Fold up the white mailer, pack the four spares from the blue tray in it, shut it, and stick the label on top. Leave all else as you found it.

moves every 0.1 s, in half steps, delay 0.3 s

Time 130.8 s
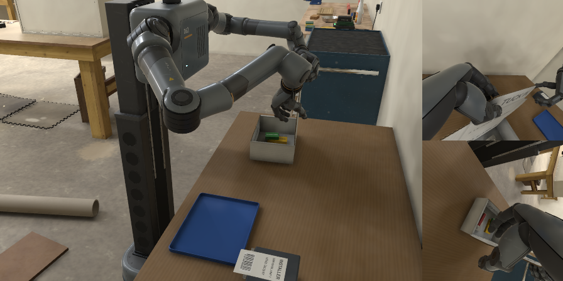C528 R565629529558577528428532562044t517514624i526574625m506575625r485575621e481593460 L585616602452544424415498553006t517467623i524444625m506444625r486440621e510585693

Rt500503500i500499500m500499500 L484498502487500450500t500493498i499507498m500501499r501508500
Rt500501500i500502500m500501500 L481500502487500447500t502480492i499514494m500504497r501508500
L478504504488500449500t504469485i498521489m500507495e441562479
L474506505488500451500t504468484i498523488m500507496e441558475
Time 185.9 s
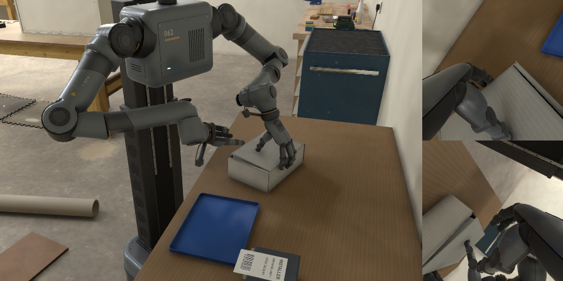C528 R516650522591533525467523591066t517507624i527590625m506591625r487540567e395605476 L549667528487599511426483565096t517510623i528402625m506393625r482393621e561609627

R491488426533540520500t500507500i499488500m500488500 L504496499506500505500i500500499
R492488428534540522500t500502499i500498500m500498500 L514476492515500516500t500501500
R492490428533540523500t501515496i499493498m500493498r500500498e482468493 L516450488511500511500i501493499
R494490426531540521500t500500499i500498500m500499500r500501500e487464490 L508434494500500500500t500501499
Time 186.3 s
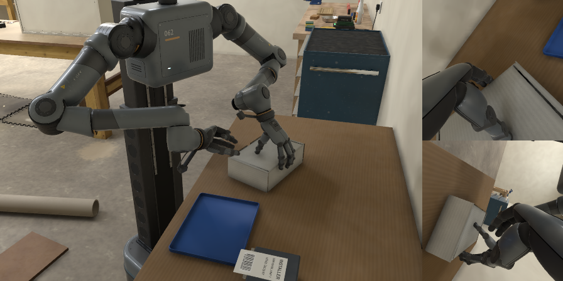C528 R515648507590544509491499600039t517521624i526577625m506577625r487540567e390602477 L549667528491599508426488566096t517511622i528403626m506393625r482393621e561609628

R493488425531540521500t501508498i499493499m500494499r500500499 L508440501500510503500i501493499
R493488425531540521500t500495502i500500501m500499501r500500501 L515458506511528517500t500501500
R491494419533538517500t500503500i500498500m500498500r500499500 L522472509516540528500t500501500
R491502409534540509500t499495502i500502501m500501501r500500501 L525476506518542529500
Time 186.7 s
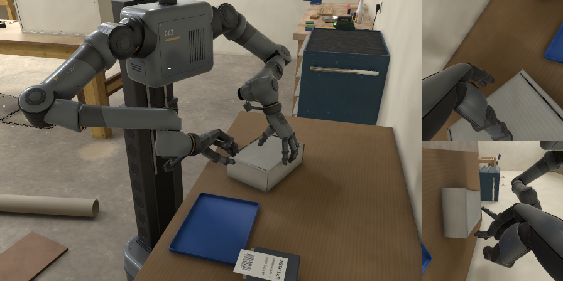C528 R513646490581558495524475594021t517531622i525568624m506569624r487540566e386595476 L551658527484598514427479565096t517512622i529397625m506393625r482393621e564606625

R489508403534540502500i500501500e489516516 L525474506518542529500
R485512401531538494500t500496501e494532522 L523472510518542529500
R483514399531538491500e499542526 L521474517518542529500
R483516399531538491500e505542524 L520482523516542531500
